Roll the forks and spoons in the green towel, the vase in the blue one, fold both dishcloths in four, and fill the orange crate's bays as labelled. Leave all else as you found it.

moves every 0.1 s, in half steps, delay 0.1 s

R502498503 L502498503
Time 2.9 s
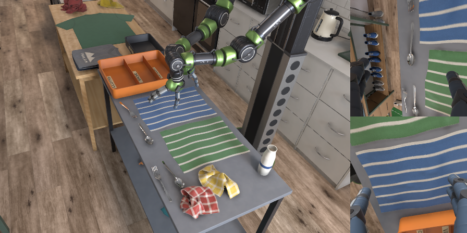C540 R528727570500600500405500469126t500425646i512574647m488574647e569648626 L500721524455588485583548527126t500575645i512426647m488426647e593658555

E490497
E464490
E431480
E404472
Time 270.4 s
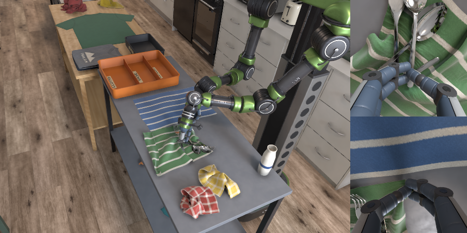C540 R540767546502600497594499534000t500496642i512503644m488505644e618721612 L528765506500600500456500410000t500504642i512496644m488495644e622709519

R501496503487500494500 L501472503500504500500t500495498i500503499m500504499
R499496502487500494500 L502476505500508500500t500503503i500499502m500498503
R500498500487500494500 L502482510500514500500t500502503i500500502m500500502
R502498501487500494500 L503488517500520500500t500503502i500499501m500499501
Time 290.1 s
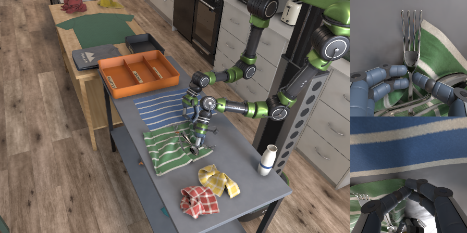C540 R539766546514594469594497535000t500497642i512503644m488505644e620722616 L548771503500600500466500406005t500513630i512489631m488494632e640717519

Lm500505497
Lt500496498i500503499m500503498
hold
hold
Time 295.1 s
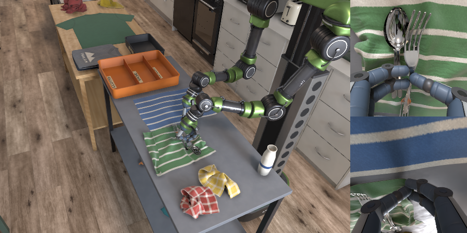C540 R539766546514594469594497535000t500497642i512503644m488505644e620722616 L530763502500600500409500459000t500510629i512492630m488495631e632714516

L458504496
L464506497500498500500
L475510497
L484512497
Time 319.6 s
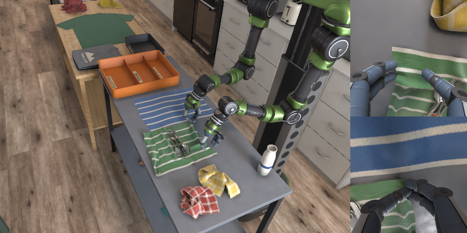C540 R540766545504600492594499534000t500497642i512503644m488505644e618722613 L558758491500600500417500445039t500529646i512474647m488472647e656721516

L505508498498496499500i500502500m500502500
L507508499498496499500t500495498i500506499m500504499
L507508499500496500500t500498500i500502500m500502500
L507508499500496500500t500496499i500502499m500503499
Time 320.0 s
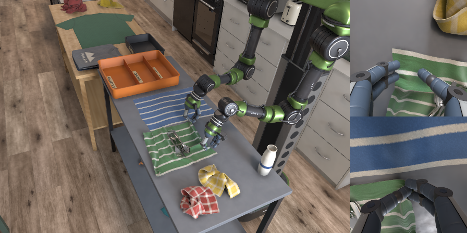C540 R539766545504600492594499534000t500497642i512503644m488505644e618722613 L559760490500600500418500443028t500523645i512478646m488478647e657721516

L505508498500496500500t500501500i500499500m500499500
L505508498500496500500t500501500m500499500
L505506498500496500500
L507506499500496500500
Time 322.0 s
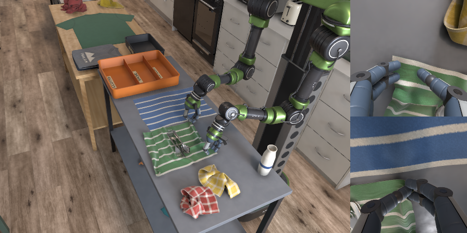C540 R540766545504600492594499534000t500497642i512503644m488505644e618722613 L561766489500600500422500437028t500523645i512478646m488478646e659721516

L502510501
L502510501
L502510501
hold
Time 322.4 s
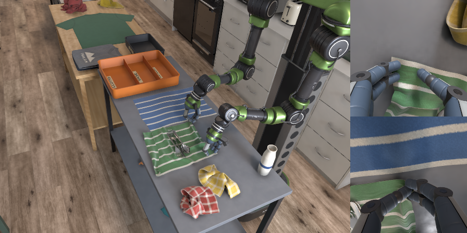C540 R540766545504600492594499534000t500497642i512503644m488505644e618722613 L561768489500600500422500437028t500523645i512478646m488478646e660721516

hold
hold
Lt500496499i500502499m500503499
Lt500486495i500510497m500510497
Lt500478490i500517494m500517494
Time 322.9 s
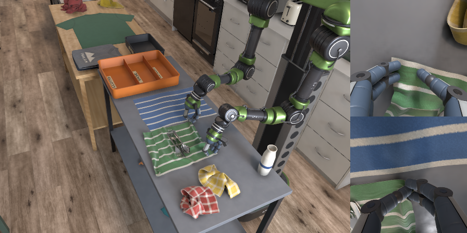C540 R540766545504600492594499534000t500497642i512503644m488505644e618722613 L561768489500600500422500437025t500521645i512479646m488479646e660721516

Lt500478490i500518494m500518494
Lt500488496i500511497m500511497
Lt500495500i500506499m500506499
Lt500498501i500504500m500503500
Lt500496499i500507498m500506498
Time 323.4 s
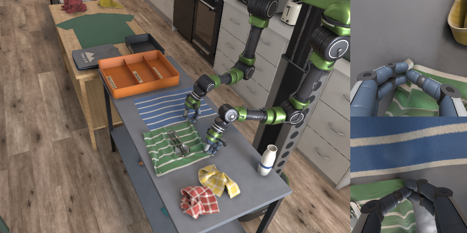C540 R540766545504600492594499534000t500497642i512503644m488505644e618722613 L561769489500600500422500437000t500505639i512491643m488491643e660721516

Lt500497500i500505499m500505499
Lt500491496i500511496m500510496
Lt500489495i500512495m500511495
Lt500487493i500514494m500514494
Lt500486493i500514494
Lm500514494
Li500515493
Lt500485492m500515493
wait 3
R496484500505500503500 L499484497500502500500
R490470498509500504500 L494468493500506500500
R485460495511500505500 L491458491500508500500
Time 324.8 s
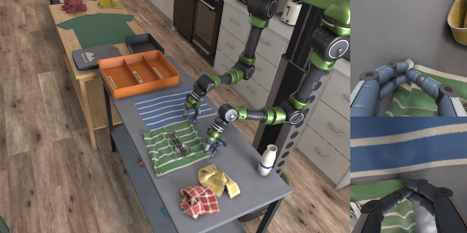C540 R539766546503600493594499534000t500497642i512503644m488505644e618722613 L561768489500600500422500437000t500504641i512492645m488492644e660721516

R484460492511500505500 L490458489500508500500
R482458492 L487458490500508500500
R479458493505500503500 L485460489500506500500
R477458492 L484462488500506500500
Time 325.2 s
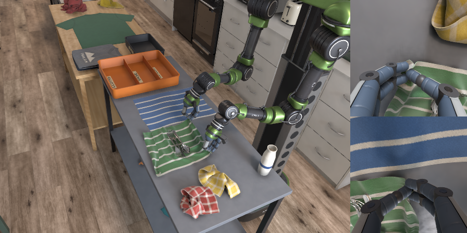C540 R536759544501600499594500534000t500497642i512503644m488505644e614721609 L559761487500600500419500441000t500504641i512492645m488492644e657721515

R474458490 L481462489500506500500
R472460489 L479464488
R470464488 L477466487500504500500
R470466488 L475470486500504500500
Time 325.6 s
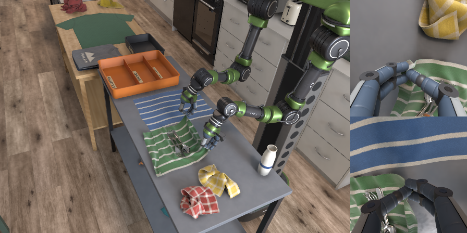C540 R531751543500600500594500534000t500497642i512503644m488505644e609720605 L555754485500600500417500444000t500504641i512492645m488492644e652720514

R469470486 L472474485500504500500
R466472484 L470476484
R464476483 L468476483500502500500
R461476484 L469478486500502500500
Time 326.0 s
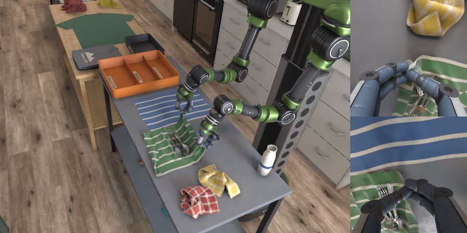C540 R525746540500600500594500534000t500497642i512503644m488505644e603718600 L550750482500600500416500446000t500504641i512492645m488492644e646718512

R461476484 L467478485
R461476484 L467478485500504500500
R462476482 L468478483
R462476482 L468478483
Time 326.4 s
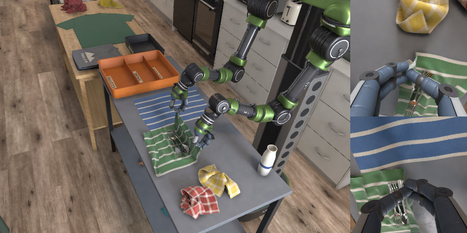C540 R518742537500600500594500534000t500497642i512503644m488505644e597715596 L544746479500600500415500447000t500504641i512492645m488492644e639716510

R466476484 L471480487499502502500
R476484489 L480484491
hold
hold
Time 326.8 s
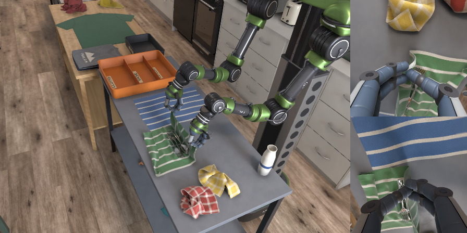C540 R512739534500600500594500534000t500497642i512503644m488505644e591712592 L539743476500600500414500448000t500504641i512492645m488492644e633714508

hold
hold
R502498501
hold
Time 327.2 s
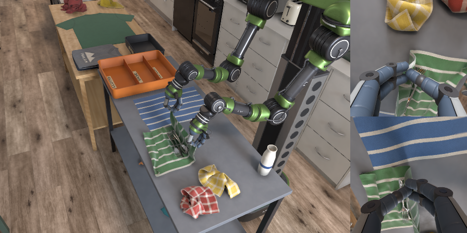C540 R511738534500600500594500534000t500497642i512503644m488505644e591712591 L539743476500600500414500449000t500504641i512492645m488492644e633714508

R496500498 L496502498
R485506493 L487504494
R474510490 L478508490
R468514488 L473510487
R469514486 L473512487
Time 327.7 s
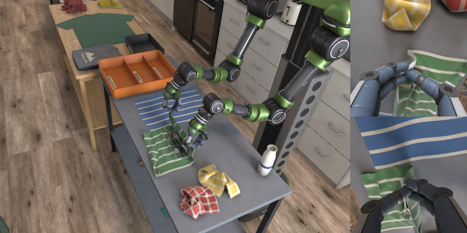C540 R509739533500600500594500534000t500497642i512503644m488505644e589711590 L537744475500600500414500449000t500504641i512492645m488492644e631713507

R469514486 L473510487
R471514487 L475510488
R471514487 L476510489
R473518487 L478516490
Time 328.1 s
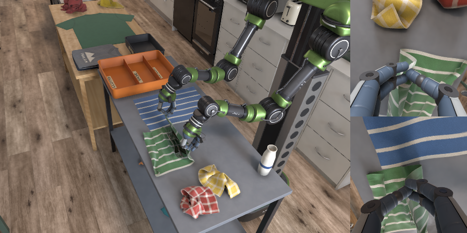C540 R503742530500600500594500534000t500497642i512503644m488505644e585708588 L531746472500600500414500449000t500504641i512492645m488492644e627711505

R475522488 L480518491
R478528490 L482522492
R482530492 L484524492
R482530492 L485524493
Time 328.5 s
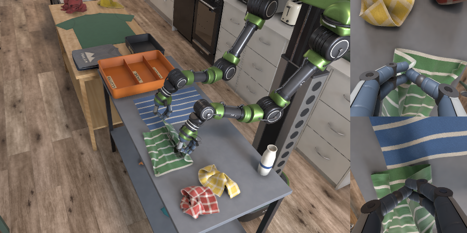C540 R498746527500600500594500534000t500497642i512503644m488505644e582706586 L527749471500600500414500448000t500504641i512492645m488492644e624709504

R484532492 L487526494
R484530492 L487526494
R484530492 L487526494
R486530496 L489524495
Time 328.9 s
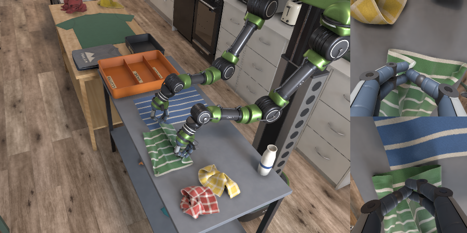C540 R495752526500600500594500534000t500497642i512503644m488505644e580704584 L524754469500600500414500449000t500504641i512492645m488492644e622708504

R490530498 L493524497
R495528497 L496524498
R496526498 L500524500
R500528500 L500524500
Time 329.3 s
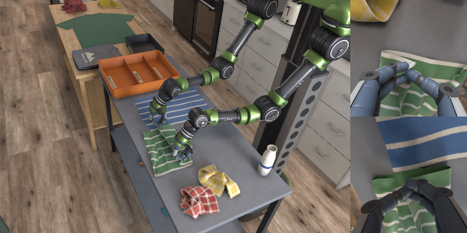C540 R492758525500600500594500534000t500497642i512503644m488505644e578702583 L522759468500600500414500449000t500504641i512492645m488492644e621707503

R500528500 L500524500
R500528500 L500524500
R498526499 L500524500
R500522500 L500520500
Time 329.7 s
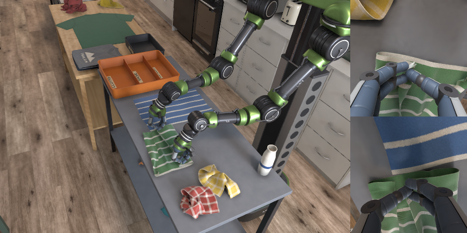C540 R492763524500600500594500534000t500497642i512503644m488505644e577702583 L522764468500600500414500448000t500504641i512492645m488492644e620707503

hold
L502502501
hold
hold
R499498502t500515491i500487493m500487494 L500500500t500487493i500514494m500513494
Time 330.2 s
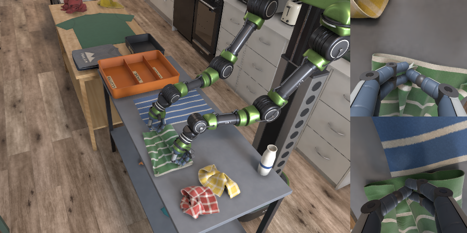C540 R492766524500600500594500534000t500497642i512503644m488505644e577701583 L522766468500600500414500449000t500504641i512492644m488492644e620706503

R497498501t500505497i500496498m500495498 L498498499t500488494i500513494
Rt500493502i500507501m500505501 L498498499t500493497i500509496m500508496
R498498499t500489503i500510502m500508502 L498498499t500505502i500499500m500498500
R498498499t500484504i500514502m500513502 L496498498t500512505i500492502m500492502
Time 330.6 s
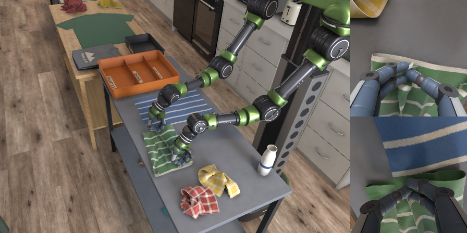C540 R491766524500600500594500534000t500494643i512506645m488507645e577701582 L522766468500600500414500449000t500504641i512492645m488492644e620706503

R498496499t500490503i500509502m500508502 L496498498t500514505i500491502m500491502
R498496499t500492501i500508501m500508501 L496496498t500514503i500489502m500489502
R498496499t500497500i500504500m500504500 L498496499t500506501i500495501m500494501
R500496500t500495500i500506500m500506500 L498494499t500506500i500494500m500493500
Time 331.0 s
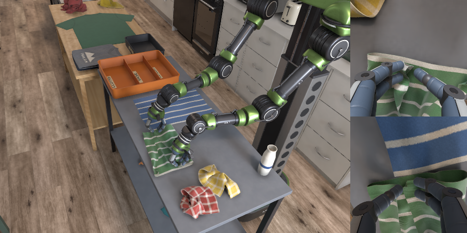C540 R490766524500600500594500534020t500481646i512518647m488518647e576700582 L521766467500600500414500448020t500519645i512482647m488483646e619705502

R500494500t500497500i500503500m500503500 L498494499m500496500
R500490500t500494500i500506500m500506500 L498490499t500506500i500494500m500494500
R498486499m500504500 L498486499t500504500
R498482499 L498482499
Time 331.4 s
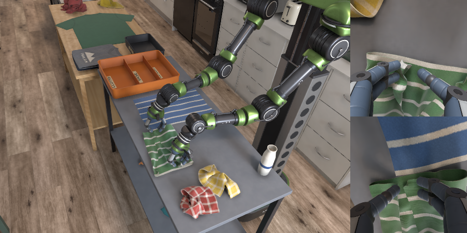C540 R490765524500600500594500534031t500475646i512523647m488523647e575700582 L520765467500600500414500448031t500525646i512477647m488477647e618705502

R500480500 L501480498m500499500
R498478499 L499478497
R498478499 L495478496t500503500i500497500m500497500
R494476495 L487476494
